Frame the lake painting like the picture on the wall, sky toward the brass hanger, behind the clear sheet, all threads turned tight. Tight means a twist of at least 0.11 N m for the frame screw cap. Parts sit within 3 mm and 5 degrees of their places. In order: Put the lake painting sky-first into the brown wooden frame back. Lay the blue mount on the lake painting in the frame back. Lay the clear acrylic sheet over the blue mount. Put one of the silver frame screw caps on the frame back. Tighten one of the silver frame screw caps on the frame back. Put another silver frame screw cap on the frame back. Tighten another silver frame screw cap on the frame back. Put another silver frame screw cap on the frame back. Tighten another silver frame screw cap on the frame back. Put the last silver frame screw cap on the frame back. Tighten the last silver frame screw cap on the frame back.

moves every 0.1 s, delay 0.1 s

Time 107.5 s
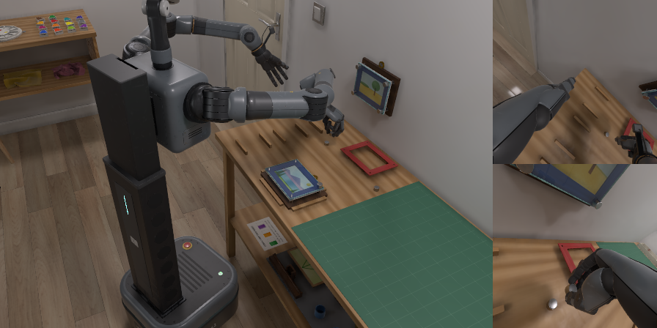C538 R588744622501600501591499458011t517534623i525564624m506559625r487541558e551672548 L539708666555549433477431431026t558397574i533360601m506347601r478356597e417659684

R485499485500483500500r500501499
R485499486500483500500i499492498m500493497r500501499
R485499486500482501500
R485499486499482501500
R485499486499482500500
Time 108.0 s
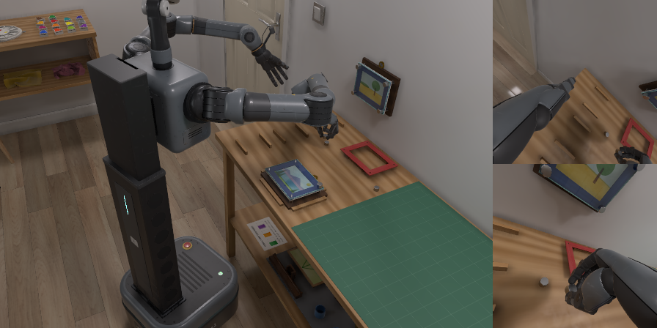C538 R579743614501600501600499490011t517534623i525564625m506559624r486543556e552666532 L539708666555549433477431431026t558397574i533360601m506347601r478356597e418659684

R486499486500482500500
R486499486500483500500
R485499485500483501500
R484499485500482501500
R485498486500482500500
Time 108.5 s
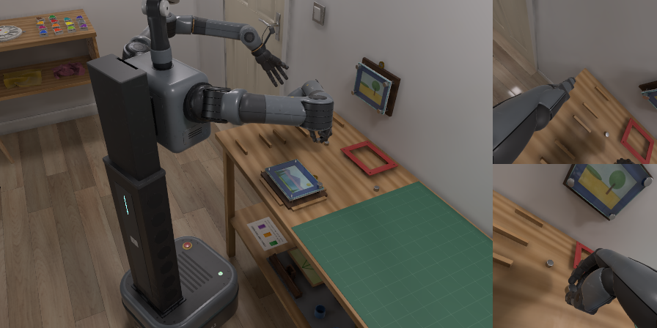C538 R571743606501600501597499524011t517534623i525564625m506559624r486543556e550661518 L539708666555549433477431431026t558397574i533360601m506347601r478356597e417659684

R485499486500482500500
R486499486500483500500
R486499485500482500500
R485499485500482501500
R485499486500482501500
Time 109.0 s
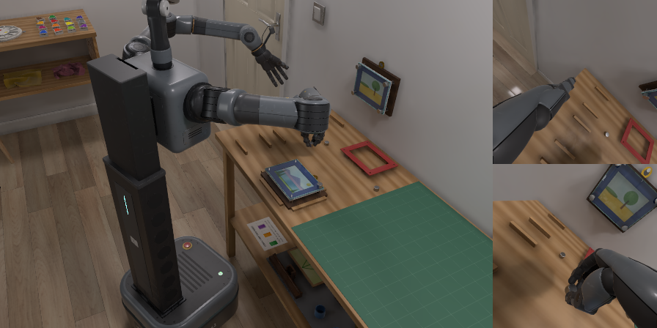C538 R563742598502600501583498555011t517534623i525564625m506559624r486543556e545655505 L539708666555549433477431431026t558397574i533360601m506347601r478356597e417659684

R486498486500483500500t501509497i499494498m500495498
R486499486500483500500
R485500486500484500500
R485501484500487501500t501511497
R484502481500490501500t501510497
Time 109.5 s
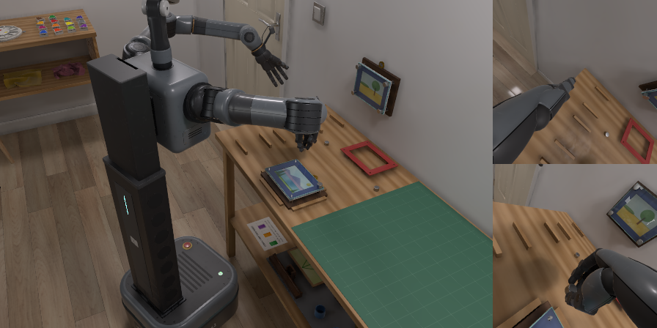C538 R555742591502600501562498578011t517533623i525563624m506559624r486543556e537649495 L539708666555549433477431431026t558397574i533360601m506347601r478356597e417659684

R485503482500494500500
R488503485
R494502492
R498501498500500501500
R500500500
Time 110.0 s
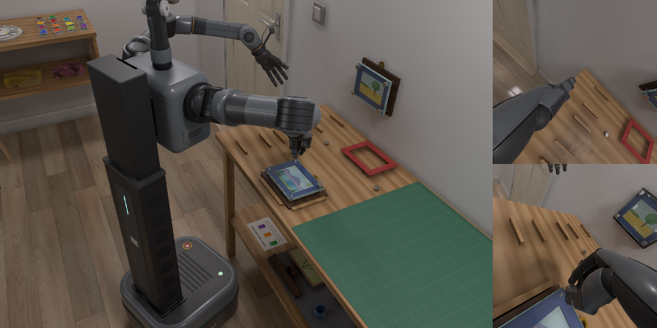C538 R549743583501600501556498583011t517533623i525563624m506559624r486543556e532645489 L538708666555549433477431431026t558397574i533360601m506347601r478356597e418659684

hold
R500500500
R499504500
R498509500
R499510500
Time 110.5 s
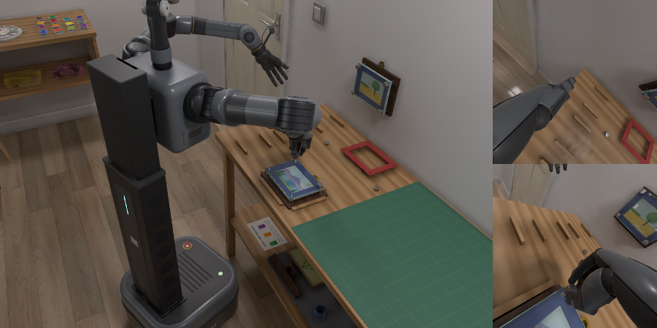C538 R549744583501600501556499583011t517533623i525563624m506559624r486543556e532646490 L538708666555549433477431431026t558397574i533360601m506347601r478356597e417659684

R499509501
R499507500
R500505499
R500504500
R500504500
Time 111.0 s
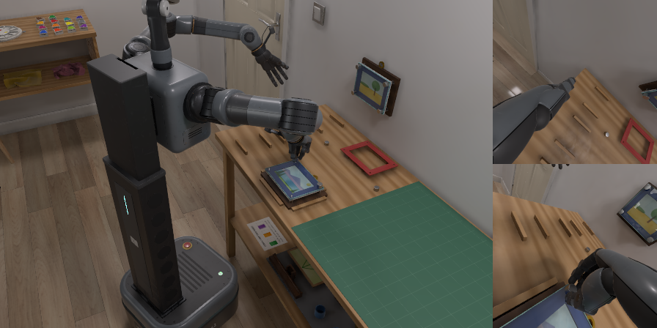C538 R549749583501600501556499583011t517533623i525563624m506559624r486543556e534648491 L539708666555549433477431431026t558397574i533360601m506347601r478356597e417659684

hold
hold
R500501500499509500500t501513496i499493498
R500501500499521500500
R499501500500535500500t501514496
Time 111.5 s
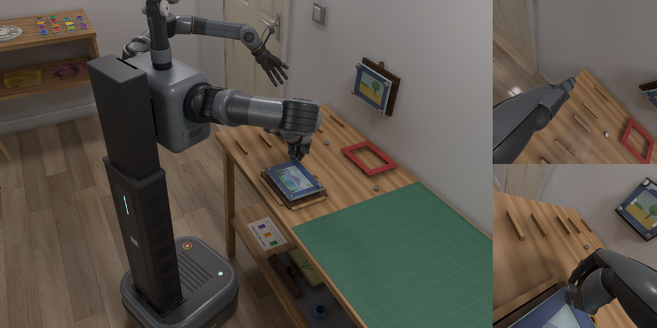C538 R549749583501600500564499577011t517533623i525563624m506558624r486543556e535649492 L538708666555549433477431431026t558397574i533360601m506347601r478356597e417659684

R499501500500546499500t502515495i499492497m500495498
R500501501500551499500e526525534
R500501501500552500500
R500501501500552500500
R500501501499552500500
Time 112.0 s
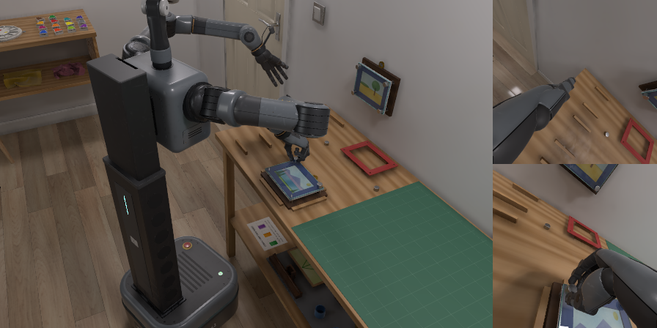C538 R548749584501600502600499501011t517533623i525563624m506558624r486543556e545659505 L538708666555549433477431431026t558397574i533360601m506347601r478356597e418658684

R500501501499552500500
R500501501499552500500
R500501501500552500500e505519530
R500501501500552500500e505502528
R500501500500552501500e504489528
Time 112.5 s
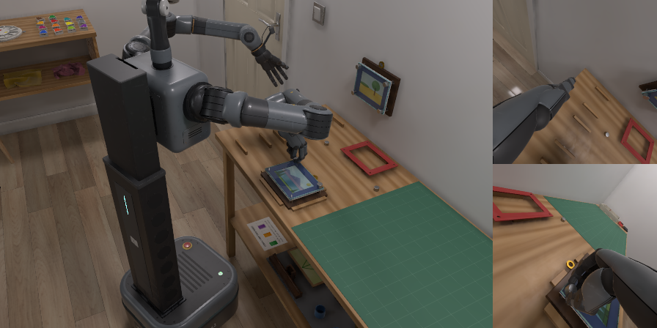C538 R548750584501600502558501418011t517533623i525563624m506558624r486543556e551673523 L538708666555549433477431431026t558397574i533360601m506347601r478356597e418658684

R501501500500552501500e502493519
R501500500500553501500
R501501500500552501500
R501501500500552500500
R501501500500552500500
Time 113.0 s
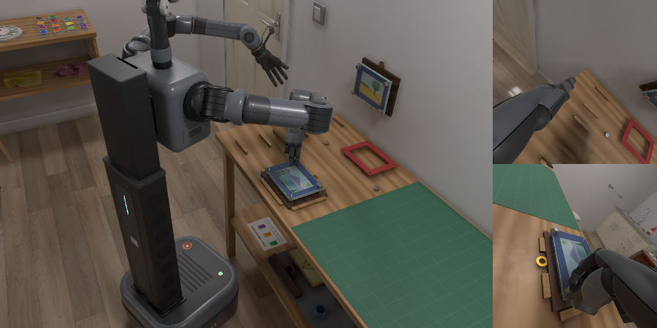C538 R549750585501600501466501406011t517533623i525563624m506558624r486543556e552672530 L538708666555549433477431431026t558397574i533360601m506347601r478356597e418658684

R501501499501552501500
R501501499501552501500
R501501499501552500500
R501501499501552500500
R501501499501553500500
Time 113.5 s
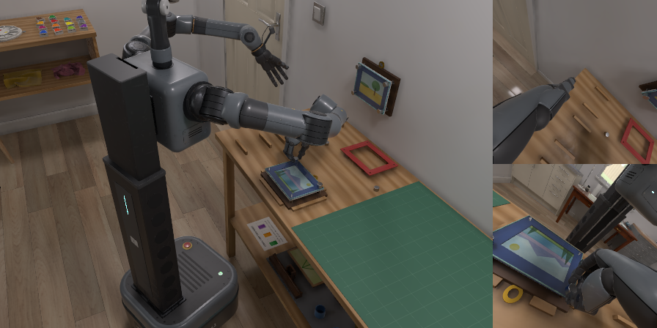C538 R549750585502600500403502475011t517533623i525563624m506558624r486543556e550675519 L539708666555549433477431431026t558397574i533360601m506347601r478356597e418658684

R500501498501552501500
R500501498501552501500
R500501498501553500500
R500500498500553500500
R500501498501552500500
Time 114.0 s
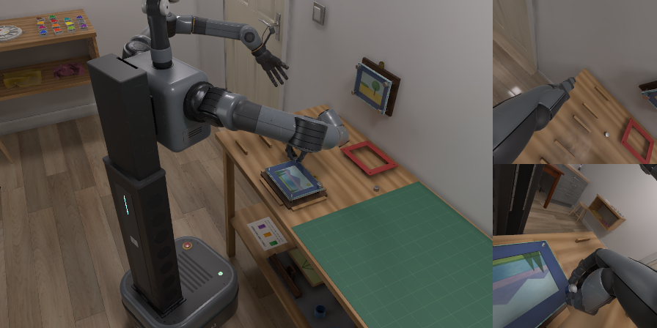C538 R550750584502600500424501565011t517534623i525563624m506558624r486543556e543667499 L539708666555549433477431431026t558397574i533360601m506347601r478356597e418658684

R500501499501552500500
R500500499501549500500
R500500499501531500500
hold
hold
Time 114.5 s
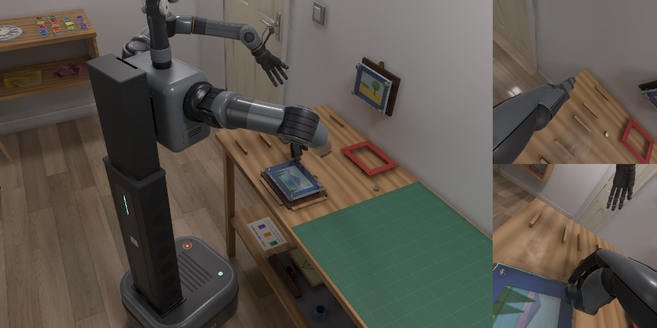C538 R549750583501600501489500599011t517534623i525563624m506558624r486543556e535653490 L538708666555549433477431431026t558397574i533360601m506347601r478356597e418658684

hold
R499500500t503511497i499494499m500496499
R498500500500499500500t501504499i500498499m500499499
R498500501500492500500t500499500i500501500m500501500
R499500501500483500500i500501500m500501500
R500500500500468500500t500498500i500502500m500502500
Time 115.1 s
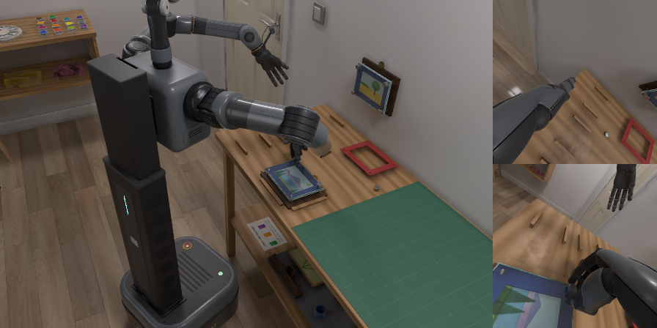C538 R549750584501600501484499599012t517533623i525564624m506559624r486543556e535654490 L539708666555549433477431431026t558397574i533360601m506347601r478356597e418658684

R500500500500455500500t500498500i500503500m500503500
R500500500499450500500t500494500i500505500m500507500r500499502
R500500500499449500500i500505500m500509500r500499505e519526528
R500500500499448500500i500502500r500497506
R500499501499448500500m500503500r500498506
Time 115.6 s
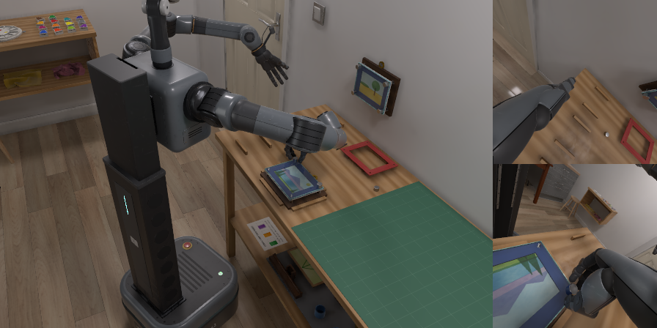C538 R549750584501600501419500559024t517527623i526569624m506566624r487542558e542666498 L539708666555549433477431431026t558397574i533360601m506347601r478356597e418658684

R500499501499448500500i500498500r500499505
R501500500499448499500r500500504
R501500500499449499500
R500499501500449499500
R499500501500448499500
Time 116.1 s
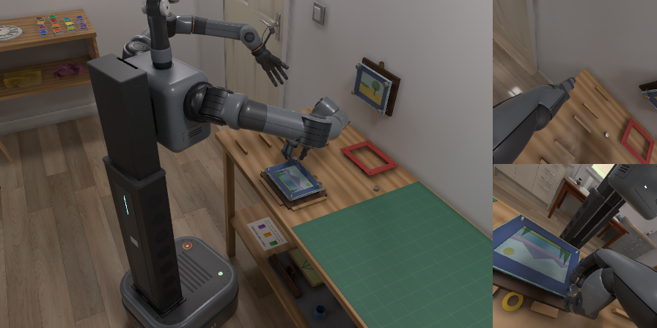C538 R549750584501600501406501466027t517526623i525568624m506569624r487540566e549675517 L539708666555549433477431431026t558397574i533360601m506347601r478356597e418658684

R500500500499448499500
R500500500499448499500
R500500501500448499500e503488515
R499500501500448499500e503480514
R499499500500448499500
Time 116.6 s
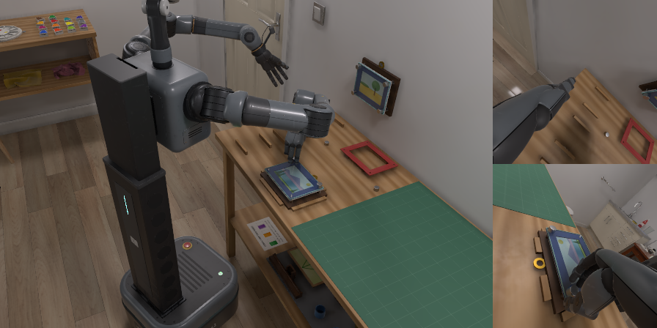C538 R549750584500600501475501403026t517526623i525568624m506569624r487540566e552673529 L539708666555549433477431431026t558397574i533360601m506347601r478356597e418658684

R500499499500449499500
R500500500500449499500
R500500499500449500500
R499500500500449500500
R499499500500449500500
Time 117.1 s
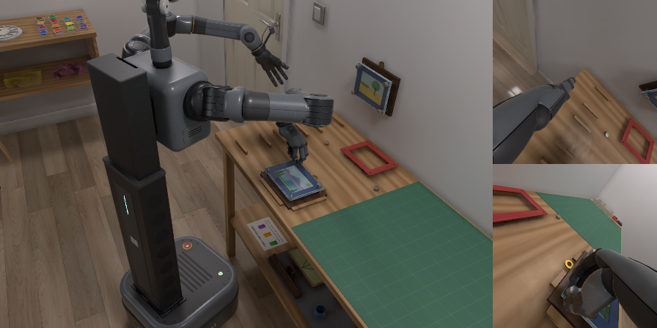C538 R549750584501600501566501425026t517526623i525568624m506569624r487540566e552664527 L539708666555549433477431431026t558397574i533360601m506347601r478356597e418658684

R499500499500448500500
R500500499500448499500
R500499499500449499500
R500499499500449500500
R500500499500450500500
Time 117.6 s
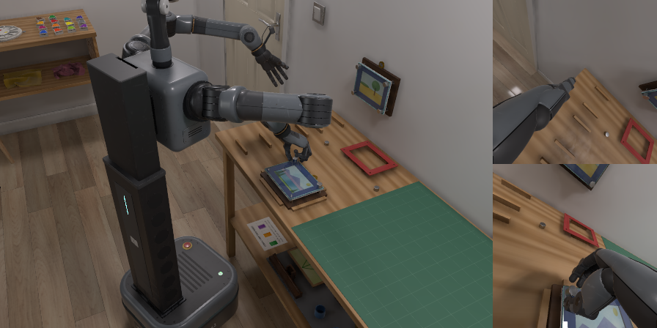C538 R549750584501600501599499513026t517526623i525568624m506569624r487540566e546654509 L539708666555549433477431431026t558397574i533360601m506347601r478356597e418658684

R500500499500453500500
R500500499500458501500
R502500499500468501500
R503500500501484501500
hold
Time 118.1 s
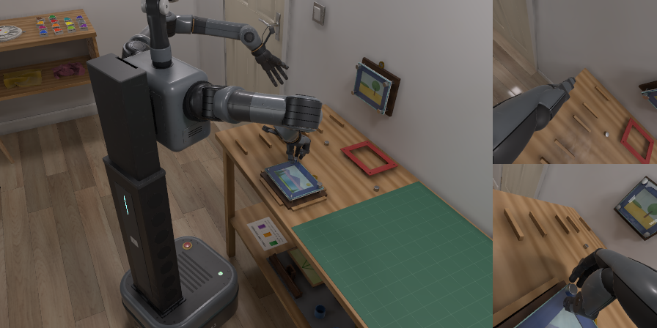C538 R548750584502600500559499581026t517526623i525568624m506569624r487540566e536647494 L538708666555549433477431431026t558397574i533360601m506347601r478356597e418658684

R501500500
hold
Rt500504500i500497500m500496500
hold
R500501500500501500500t500504500m500496500
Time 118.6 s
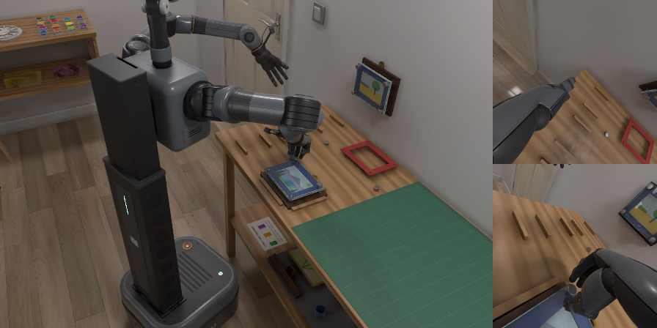C538 R549749584501600501556499583025t517526623i525568624m506568624r487540566e536647493 L538708666555549433477431431026t558397574i533360601m506347601r478356597e418658684

Rt500504500i500497500m500496500
R500500500500502499500t500504500m500496500
R500499500500504499500t500499500i500497501m500496501
R500500500500506500500i500497501m500496501
R500500501500510500500i500496500m500495500
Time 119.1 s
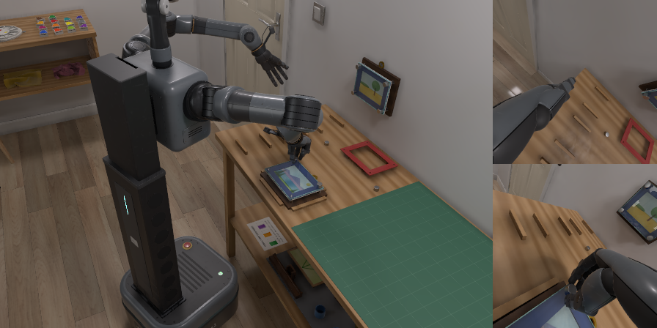C538 R549750584502600501559499581016t517530624i525564624m506561624r487540566e536647494 L538708666555549433477431431026t558397574i533360601m506347601r478356597e418658684

R500500500500517500500i500500499m500494500
R500500500500525500500m500494500
R499500500500534500500i500501500m500494500
R499500501500544500500t501506499i500497500m500498498
R499500501500551500500t501512497i499494499m500496497r500500498e524518542
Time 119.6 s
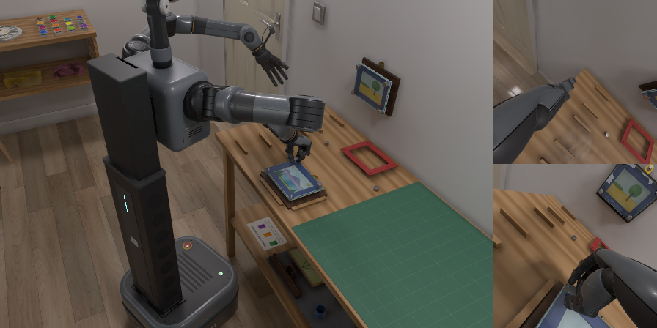C538 R549750584501600501585499552014t516528624i525563624m506555626r487540566e540650499 L539708666555549433477431431026t558397574i533360601m506347601r478356597e418658684

R499500501500553500500t502517495i499491497m500494495r500500497
R500499502499553500500i499493498
R500499502499553500500i499492498m500494497r500500497
R500499502500554500500r500500497
R501499502500554500500
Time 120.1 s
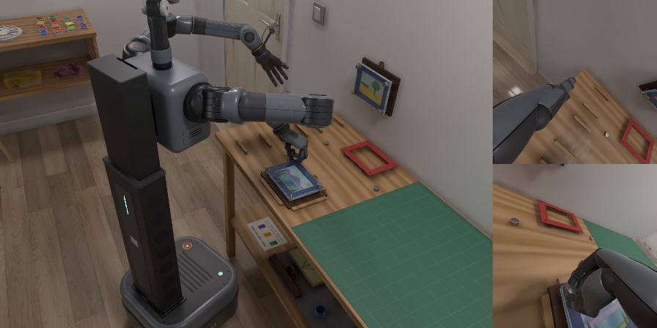C538 R549750584501600501591500459010t515531623i525561624m506554623r487540563e551661520 L539708666555549433477431431026t558397574i533360601m506347601r478356597e418658684

R502499502499553500500t504515496r500500497e503517524
R502499502500553500500
R502500501500554500500
R503500501500554500500i499492497r500501498
R503499500501554500500
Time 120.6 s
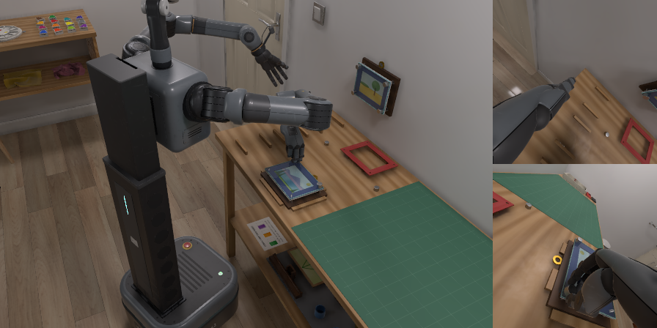C538 R548750584501600501515501401010t515531623i525561625m506554624r487540559e552670530 L538708666555549433477431431026t558397574i533360601m506347601r478356597e417658684

R504500499501554500500 L501500499
R504500498501554501500t505515496m500495498r500501499
R503500499501554501500e497501479
R503500498500554500500
R503500497500554500500
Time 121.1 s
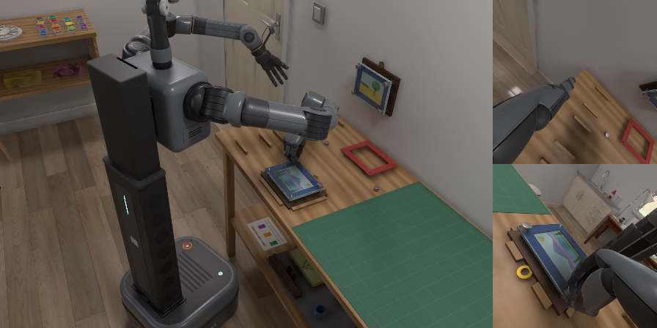C538 R548750584501600501425501434010t516531623i525561625m506554624r487542557e551675524 L538708666555549433477431431026t558397574i533360601m506347601r478356597e417658684

R503500497501554500500
R502500496501554500500
R502499496501554500500
R501500496501554500500
R500500496501554500500
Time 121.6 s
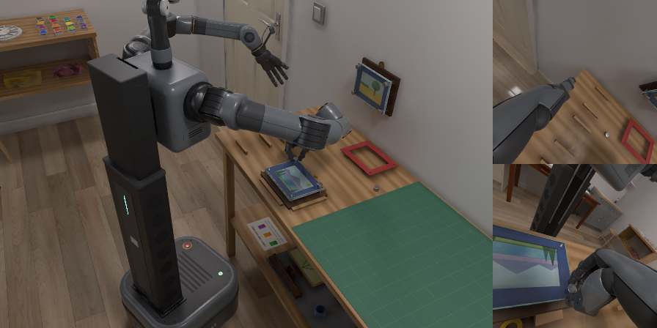C538 R549750585502600500404501527010t516532623i525561625m506554625r487542557e546671506 L539708666555549433477431431026t558397574i533360601m506347601r478356597e418658684

R500499496501554500500
R500499497501554500500t504513496i499489497r500501499
R500500498501554500500 L499499500
R500499498501543500500t503514496i499486496m500493497
R500499498501523500500
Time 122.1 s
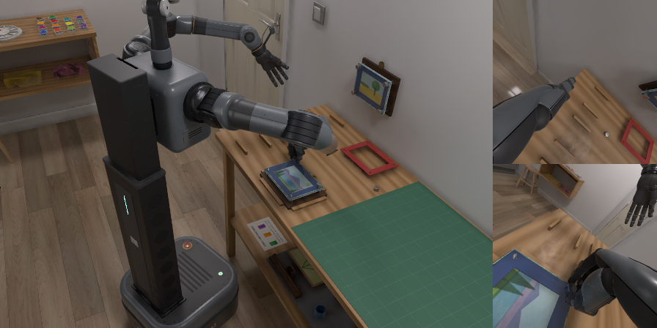C538 R549750584501600500470500595009t517533623i525563625m506554624r486543556e536657491 L539708666555549432477431431026t558397574i533360601m506347601r478356597e418658684

hold
hold
hold
R499499499t502508498i499492498m500497499
R498498499500498499500t500501500i500499500m500499500
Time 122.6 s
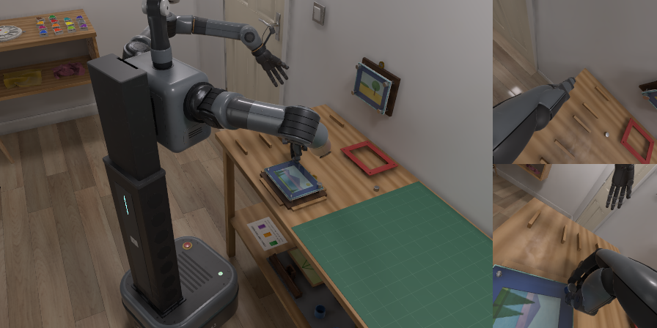C538 R549750584501600501490499599009t517533623i525562625m506553624r486543556e535654490 L539708666555549433477431431026t558397574i533360601m506347601r478356597e418658684

R498498499500492499500t500499500i500501500m500501500
R498499500500483500500t500499500i500501500m500501500
R498499500500468500500t500498499i500501499m500502499
R499499499500454500500t500498499i500502499m500502499
R499500499500448500500t500492500i501507499m500512499r500499503e518527522
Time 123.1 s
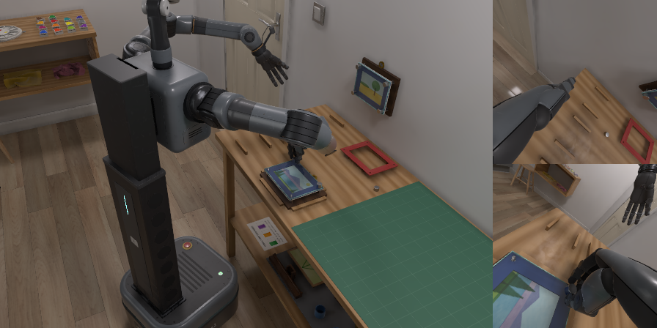C538 R549750584501600500456500590014t517530623i525565625m506557625r486543556e537657491 L539708666555549433477431431026t558397574i533360601m506347601r478356597e418658684

R500500500500447500500t500494501i501505500m500513499r500498506
R500499500500448500500t500497501i500502500m500513499r500498508
R500499500500448499500m500504500
R501499501500449499500i500498500m500499500r500499504
R501499501499449500500r500500503
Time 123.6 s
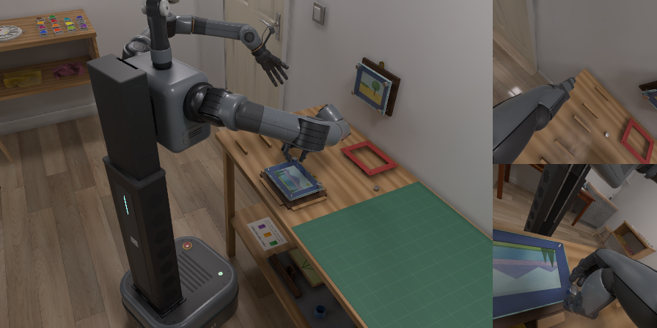C538 R548750584501600502401501514029t517525624i526569625m506571624r487540564e546671506 L539708666555549433477431431026t558397574i533360601m506347601r478356597e417658684

R500500501499448500500
R500500501500448499500e508503533
R500499501500448499500
R500499501499448499500
R500500501499448500500
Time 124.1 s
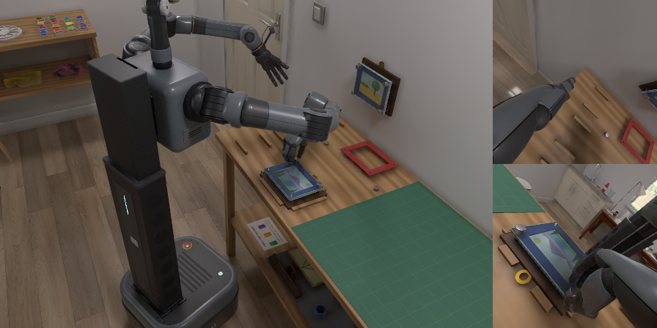C538 R548750584501600501433502426027t517525624i525568625m506569624r487541567e551675523 L539708666555549433477431431026t558397574i533360601m506347601r478356597e418658684

R499500501500448500500
R499500501500448500500
R499500500500448499500
R499500500500449499500
R499500500500449500500e500483495
